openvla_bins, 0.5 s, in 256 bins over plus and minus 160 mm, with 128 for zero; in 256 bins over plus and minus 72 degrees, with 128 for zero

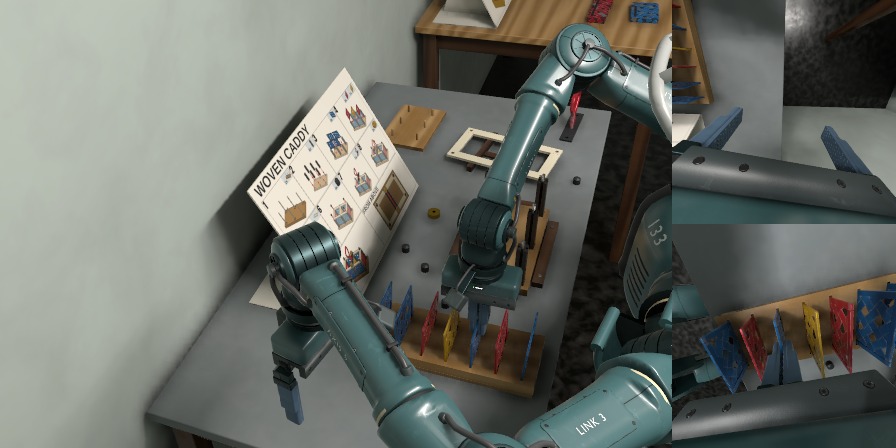R 223 159 1162, 8 76 64, -93 -18 32, 2. L -17 195 930, 8 77 63, -55 56 -62, 110. Base. Camera 954, -8 -77 -63

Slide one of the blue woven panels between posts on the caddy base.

125 96 103 128 128 128 0 128 128 128 128 128 128 255 128 128 128
